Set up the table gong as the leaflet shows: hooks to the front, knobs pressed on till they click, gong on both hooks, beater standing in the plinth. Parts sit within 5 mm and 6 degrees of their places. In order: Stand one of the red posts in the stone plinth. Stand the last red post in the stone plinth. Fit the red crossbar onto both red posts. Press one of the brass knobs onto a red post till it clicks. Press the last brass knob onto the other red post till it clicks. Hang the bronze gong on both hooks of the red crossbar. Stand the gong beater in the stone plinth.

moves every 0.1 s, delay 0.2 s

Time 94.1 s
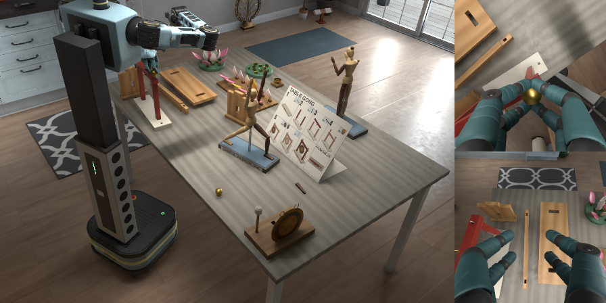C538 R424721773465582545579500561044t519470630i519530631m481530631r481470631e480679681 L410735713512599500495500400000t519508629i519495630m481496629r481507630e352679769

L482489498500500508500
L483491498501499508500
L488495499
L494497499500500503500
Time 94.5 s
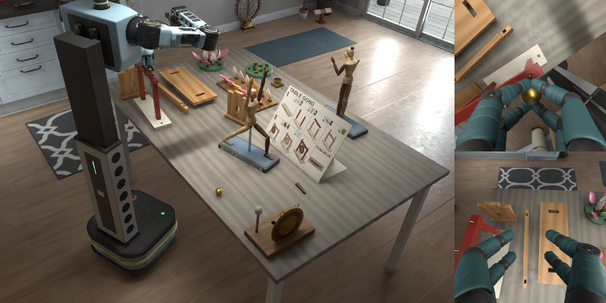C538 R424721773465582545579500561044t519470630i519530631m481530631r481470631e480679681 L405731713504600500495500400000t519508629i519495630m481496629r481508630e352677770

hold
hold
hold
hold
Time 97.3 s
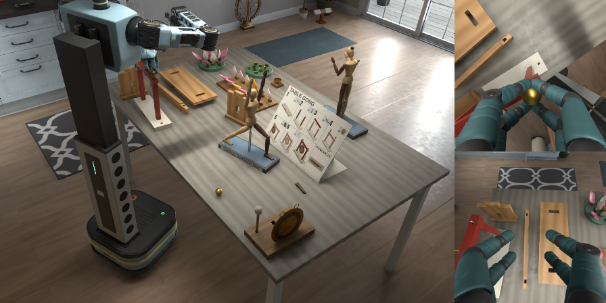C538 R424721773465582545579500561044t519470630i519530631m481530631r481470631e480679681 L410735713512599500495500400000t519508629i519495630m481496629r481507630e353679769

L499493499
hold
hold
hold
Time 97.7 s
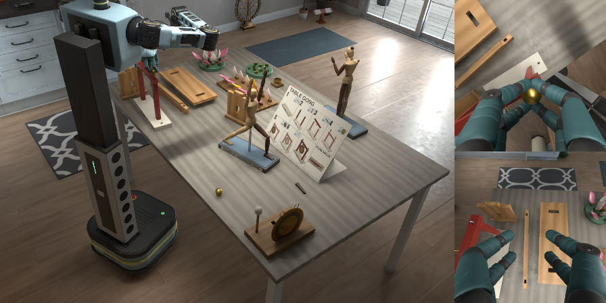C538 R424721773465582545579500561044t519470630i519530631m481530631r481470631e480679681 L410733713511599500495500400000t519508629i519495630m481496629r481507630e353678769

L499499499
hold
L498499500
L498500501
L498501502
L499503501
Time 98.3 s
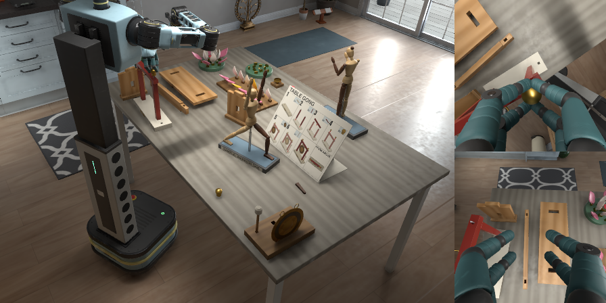C538 R424721773465582545579500561044t519470630i519530631m481530631r481470631e480679681 L410733713511599500495500400000t519508629i519495630m481496629r481507630e353678769

L499504500
L499505499
L499506499
L499507499
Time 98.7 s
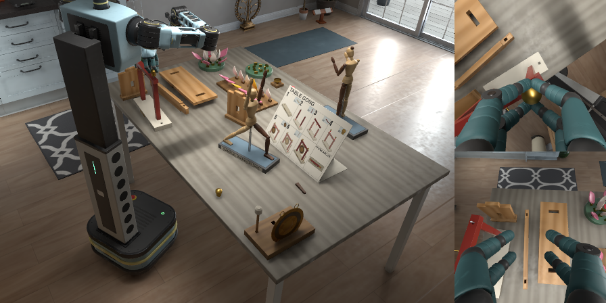C538 R424721773465582545579500561044t519470630i519530631m481530631r481470631e480679681 L410734713511599500495500400000t519508629i519495630m481496629r481507630e352678769

L498506499
hold
hold
hold
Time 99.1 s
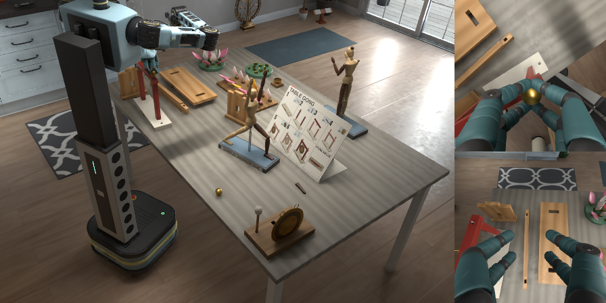C538 R424721773465582545579500561044t519470630i519530631m481530631r481470631e480679681 L410735713512599500495500400000t519508629i519495630m481496629r481507630e352678769

L499501499
L499497499
L499494499
L499492499
L499493499
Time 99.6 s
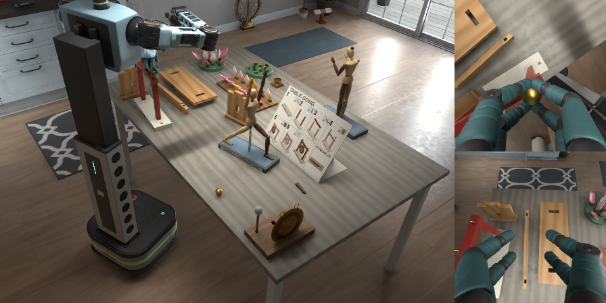C538 R424721773465582545579500561044t519470630i519530631m481530631r481470631e480679682 L410735713511599500495500400000t519508629i519495630m481496629r481507630e352678769

hold
hold
hold
L498499498
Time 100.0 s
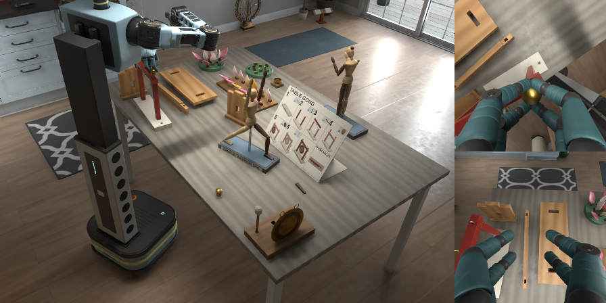C538 R424721773465582545579500561044t519470630i519530631m481530631r481470631e480679681 L410733713511599500495500400000t519508629i519495630m481496629r481507630e352678769

L497499498
L497501498
L498503498
L499504498
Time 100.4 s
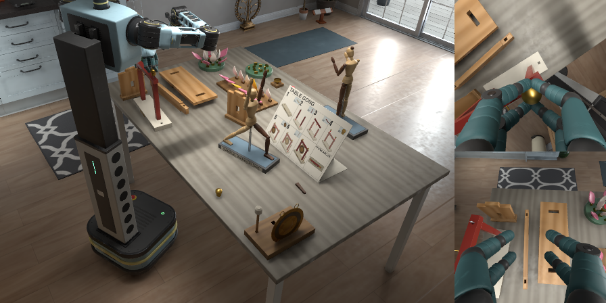C538 R424721773465582545579500561044t519470630i519530631m481530631r481470631e480679681 L410733713511599500495500400000t519508629i519495630m481496629r481507630e352677769

L499505499
L499507500
L499508500
hold
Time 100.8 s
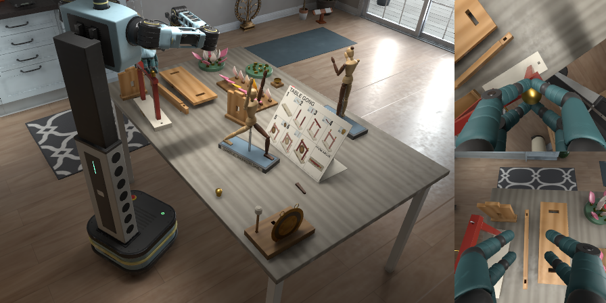C538 R424721773465582545579500561044t519470630i519530631m481530631r481470631e480679681 L410735713511599500495500400000t519508629i519495630m481496629r481507630e352678769

L499502499
hold
hold
L499505499
L498511499
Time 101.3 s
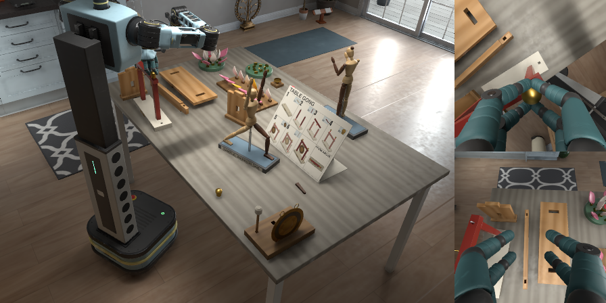C538 R424721773465582545579500561044t519470630i519530631m481530631r481470631e480679681 L410737713511599500495500400000t519508629i519495630m481496629r481507630e352679769

L498515499
L498517499
L499517500
hold
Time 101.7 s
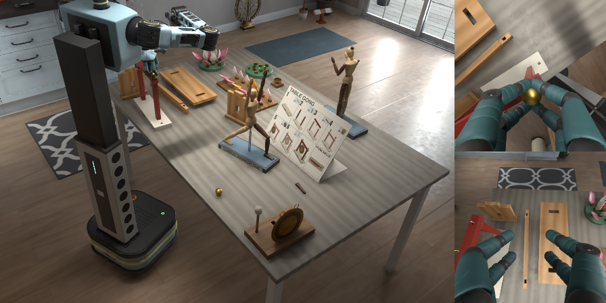C538 R424721773465582545579500561044t519470630i519530631m481530631r481470631e480679681 L410738713512599500495500400000t519507629i519495629m481496629r481507630e352680769

hold
hold
L499513500
hold
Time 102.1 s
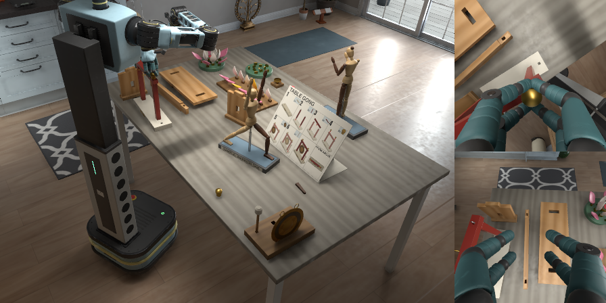C538 R424721773465582545579500561044t519470630i519530631m481530631r481470631e480679682 L410739713512599500495500400000t519507629i519496629m481496628r481507629e352680769

L498511500
L499506500
L499501500
L499497500
L499495499
hold
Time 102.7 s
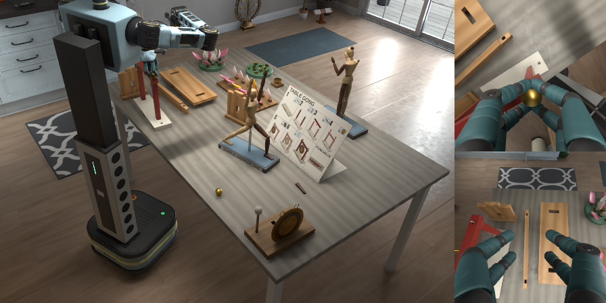C538 R424721773465582545579500561044t519470630i519530631m481530631r481470631e480679682 L410739713512599500495500400000t519507629i519496629m481496629r481507629e352680769

hold
hold
hold
hold
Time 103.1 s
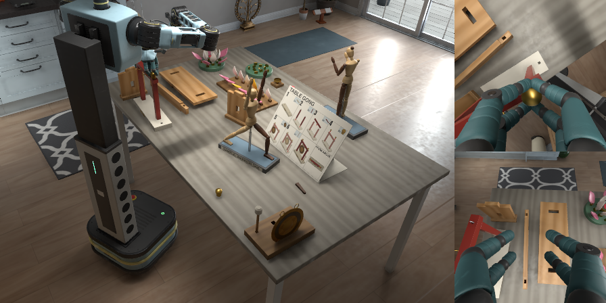C538 R424721773465582545579500561044t519470630i519530631m481530631r481470631e480679681 L410738713511599500495500400000t519507629i519496630m481496629r481508629e352680769

L499502500
L499504500r500484492
L499504499t499498498i500507495m500506496r500491495
Lt499509501i500491500m500491501r500506500
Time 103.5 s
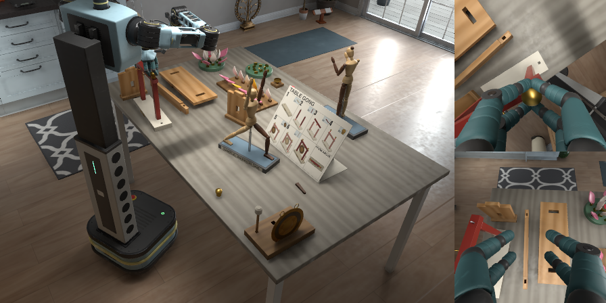C538 R424721773465582545579500561044t519470630i519530631m481530631r481470631e480679681 L410738713511599500495500400000t519507629i519496630m481496629r481508630e352680769

Lt499516502i500481502m500480502r500516502
Lt499517502i500479502m500478502r500518502
Li500480502m500479502r500515502
Lt500504500i500488500r500507500
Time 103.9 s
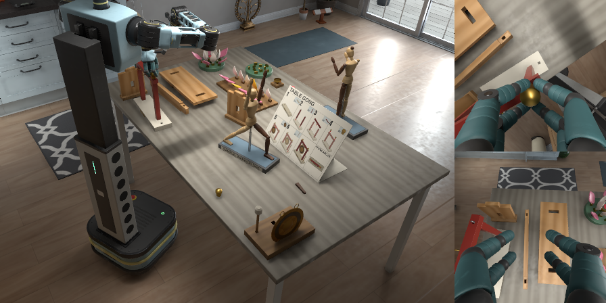C538 R424721773465582545579500561044t519470630i519530631m481530631r481470631e480679681 L410739713511599500495500400009t519515630i519490629m481491629r481512630e352680769

Li500497500m500497501r500502500
Li500502500m500502500
Lm500503500
hold
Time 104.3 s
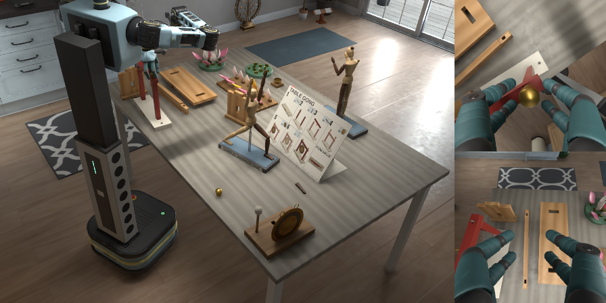C538 R424721773465582545579500561044t519470630i519530631m481530631r481470631e480679681 L410739713511599500495500400038t519525631i519472631m481472631r481526631e352680769

hold
hold
hold
hold
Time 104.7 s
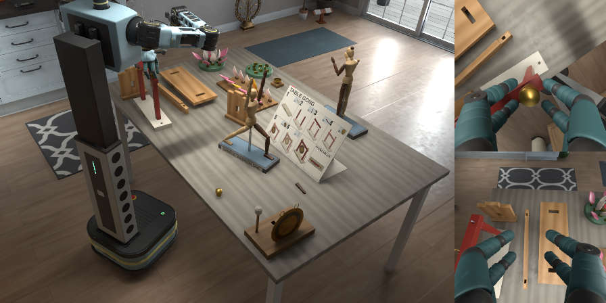C538 R424721773465582545579500561044t519470630i519530631m481530631r481470631e480679681 L410739713511599500495500400035t519525631i519474631m481474631r481525631e352680769

hold
hold
hold
hold
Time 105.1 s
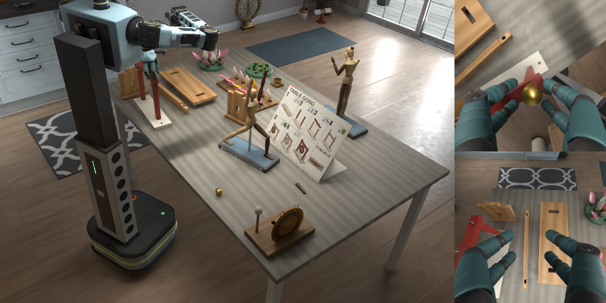C538 R424721773465582545579500561044t519470630i519530631m481530631r481470631e480679681 L410739713511599500495500400035t519525631i519474631m481474631r481525631e352680769

hold
hold
hold
hold
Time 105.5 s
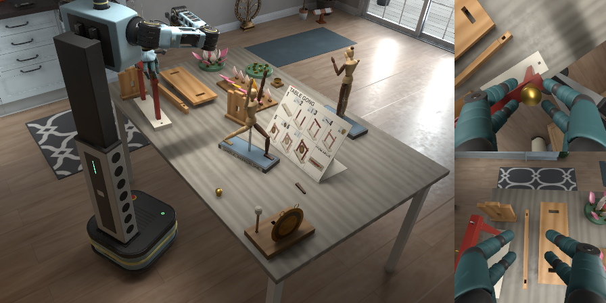C538 R424721773465582545579500561044t519470630i519530631m481530631r481470631e480679681 L410739713511599500495500400035t519525631i519474631m481474631r481525631e352680769

R496488498501496500500 L499490499
R492475496501492501500 L500479500t500504500i500496500m500497500r500504500
R488460494502487501500 L505469502500497501500
R485451493502483502500 L512465504500494501500i500497500m500497500r500503500
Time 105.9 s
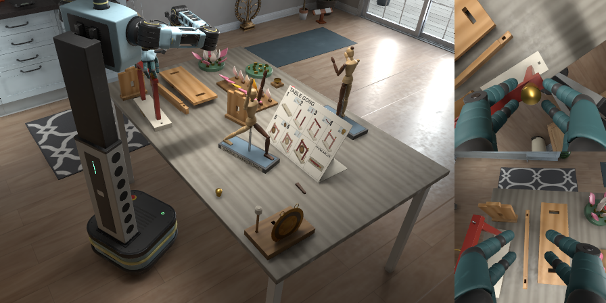C538 R424719773464582544577500563044t519470630i519530631m481530631r481470631e480679681 L410737713511599500495500400035t519525631i519474631m481474631r481526631e352680769

R483445493502480502500 L520471506500490502500
R482443493501480503500 L524481507500488502500
R483444493501480503500 L522490507500489502500
R484449493501482502500 L517494506501491501500
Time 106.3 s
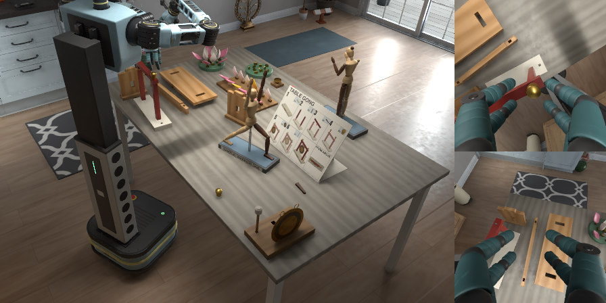C538 R419702771454580538563499578044t519470630i519530631m481530631r481470631e480673684 L415727715510600500504500400042t519529631i519471631m481471631r481529631e355675769

R486458494501485502500 L509497503
R489469495501489501500
R493482497501494501500 L499499500500499500500
hold
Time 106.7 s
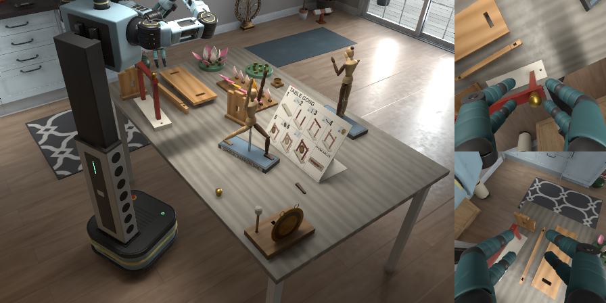C538 R413684769445579528545500589044t519470630i519530631m481530631r481470631e477667689 L421725717508600502513501401042t519529631i519471631m481471631r481529631e359673767

hold
hold
hold
L499500499
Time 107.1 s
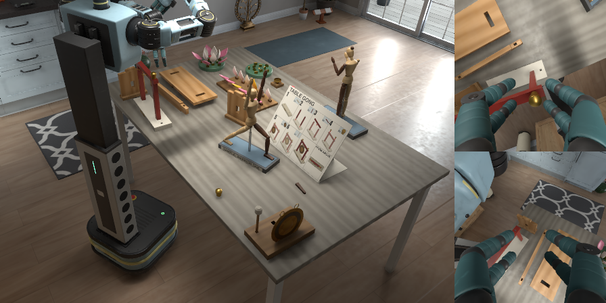C538 R412681768443578526542500591044t519470630i519530631m481530631r481470631e476665690 L420725717508600502514501401042t519529631i519471631m481471631r481529631e360673767

B500498498
B498493493
B496486487
B495479479
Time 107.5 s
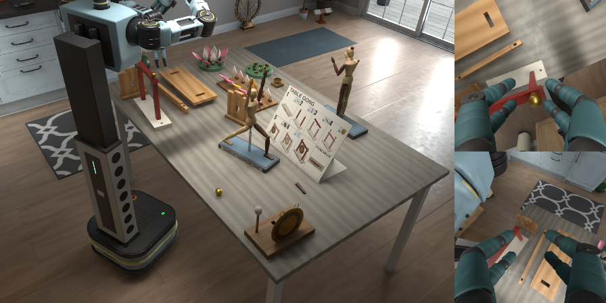C538 R413682768444578526542500591044t519470630i519530631m481530631r481470631e476665690 L421725716508600502514500401042t519529631i519471631m481471631r481529631e360673766

B493472472
B490465465
B488459459
B487454454
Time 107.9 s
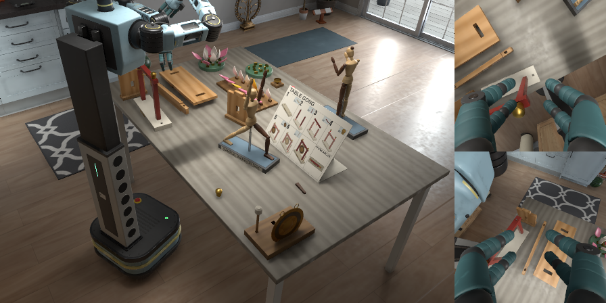C538 R427682757446578530548500587044t519470630i519530631m481530631r481470631e484665676 L431725705508600501507500400042t519529631i519471631m481471631r481529631e372673760

B486450450
B485446446
B483443442
B482440440
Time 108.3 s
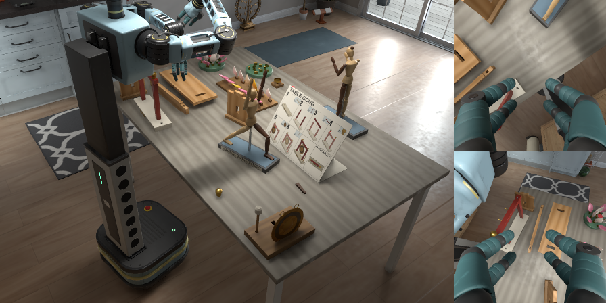C538 R454682730451578538561500580044t519470630i519530631m481530631r481470631e498665644 L451725678508600500492500400042t519529631i519471631m481471631r481529631e398673743

B482439439
B482438438
B482439438
B482440439
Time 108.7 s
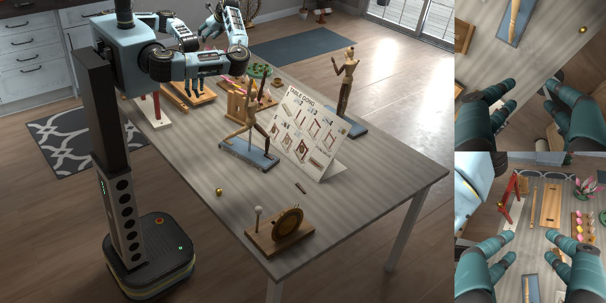C538 R482682691458578546574500567044t519470630i519530631m481530631r481470631e509665600 L470725640508600499474501403042t519529631i519471631m481471631r481529631e429673714

B483443442
B484445445
B485449449
B487453453
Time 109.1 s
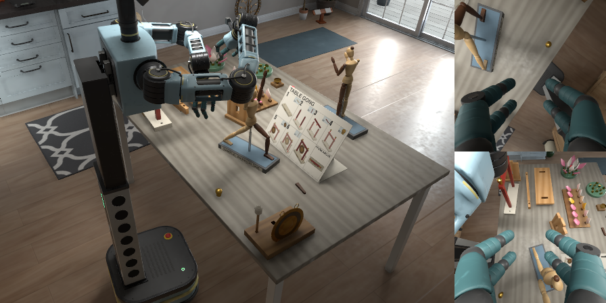C538 R503681648467578553585500553044t519470630i519530631m481530631r481470631e513665553 L481725600507600497457501410042t519529631i519471631m481471631r481529631e455673680

B488459458
B490464464
B492471471
B495478478
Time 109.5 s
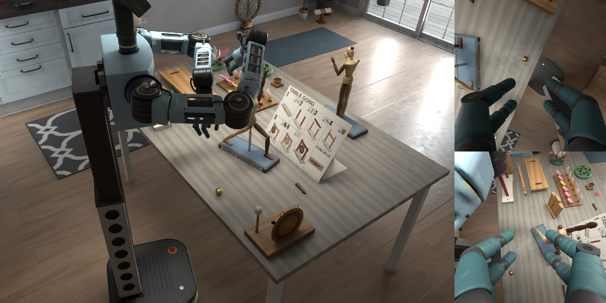C538 R513681613475578557591500540044t519470630i519530631m481530631r481470631e509665517 L485725569507600497445501417042t519529631i519471631m481471631r481529631e470673651

B496485484
B498491492
hold
hold
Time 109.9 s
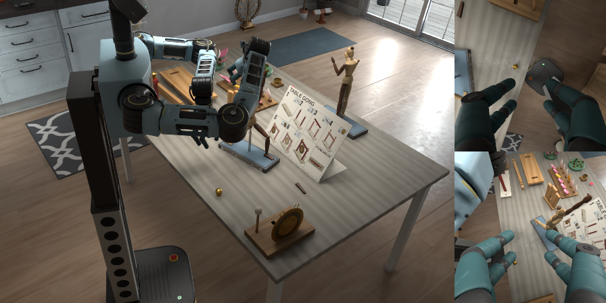C538 R515681597479578559594500535044t519470630i519530631m481530631r481470631e505665499 L485725555507600496440501420042t519529631i519471631m481471631r481529631e476673635

hold
hold
hold
L500512502500502500500
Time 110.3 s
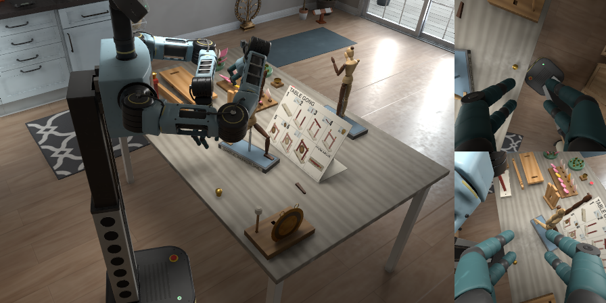C538 R515682598479578559594500535044t519470630i519530631m481530631r481470631e505665497 L485725556507600496440500420042t519529631i519471631m481471631r481529631e477673634

L503527507501505501500
L506544512501508501500
L507554515501511501500
L508560517501512501500
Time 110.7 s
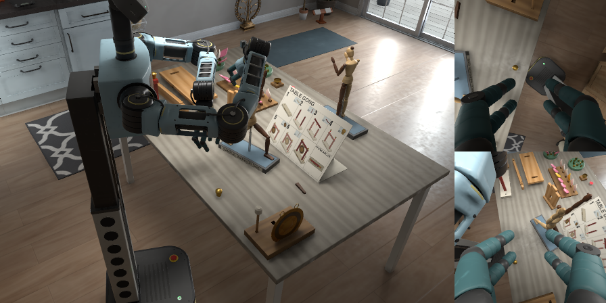C538 R515681597479578559594500535044t519470630i519530631m481530631r481470631e505665497 L486731557506600496437501422042t519529631i519471631m481471631r481529631e476675635

L508562517501512501500
L508564517501512501500
L508564517502513501500
L508564517502513501500
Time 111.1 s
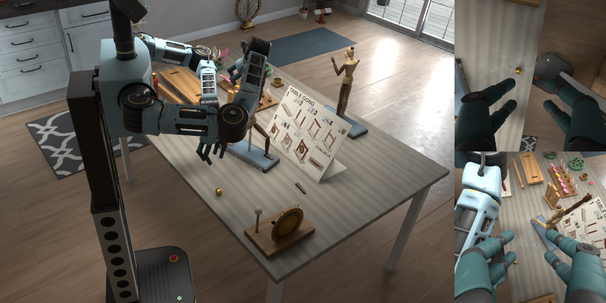C538 R515682598479578559594500535044t519470630i519530631m481530631r481470631e505665497 L489752562503600497427500432042t519529631i519471631m481471631r481529631e474682638

L508563517501513501500
L508561517501512500500
L508556515501511500500
L506545512501509500500
